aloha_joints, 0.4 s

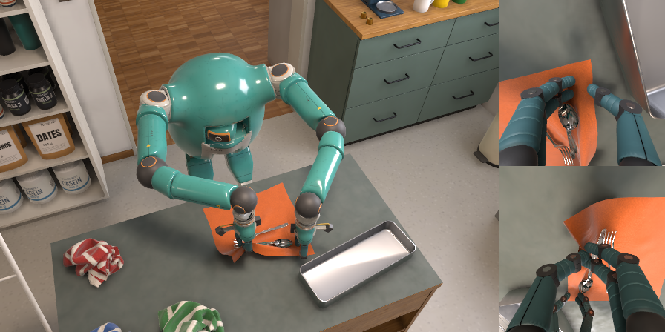R joints 117 41 -70 66 94 -98 -130, 610 -81 933, -1 1 -100, -100 -1 1, 0, tips 0 3 142, 12 12 145, -12 3 146. L joints 118 38 -82 55 -82 89 23, 644 94 877, -1 1 -100, 94 -33 -1, 18, tips 0 16 145, 12 -18 147, -12 -20 147. Torso joints 384. Base. Camera 1274 -280 2101, -62 20 -76, 32 95 -1
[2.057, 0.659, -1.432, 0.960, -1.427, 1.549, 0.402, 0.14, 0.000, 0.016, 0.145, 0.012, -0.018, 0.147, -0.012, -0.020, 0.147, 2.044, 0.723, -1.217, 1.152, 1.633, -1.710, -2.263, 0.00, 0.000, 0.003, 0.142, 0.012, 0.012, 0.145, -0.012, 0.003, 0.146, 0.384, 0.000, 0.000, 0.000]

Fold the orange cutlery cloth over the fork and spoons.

[2.054, 0.658, -1.433, 0.959, -1.430, 1.541, 0.403, 0.07, 0.000, 0.010, 0.146, 0.012, -0.010, 0.147, -0.012, -0.019, 0.147, 2.045, 0.721, -1.217, 1.148, 1.632, -1.711, -2.266, 0.00, 0.000, 0.016, 0.134, 0.012, 0.000, 0.140, -0.012, -0.011, 0.138, 0.384, 0.000, 0.000, 0.000]
